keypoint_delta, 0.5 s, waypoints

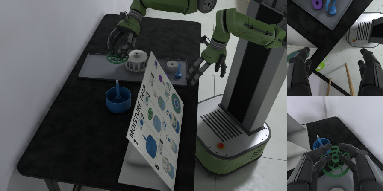R -108 647 941, -45 58 -68, -83 0 55, 15, tips 18 -15 147, 18 16 147, -18 17 147, -18 -17 147. L 254 708 862, -13 99 4, 88 9 46, 126, tips 18 74 147, 18 -74 147, -18 -74 147, -18 74 147. Base. Camera 823, 0 69 72, 100 -1 0

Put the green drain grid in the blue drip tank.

R505494473506499497498499501t500500500i500500500m500495498r500505499 L500500500500500500500500500
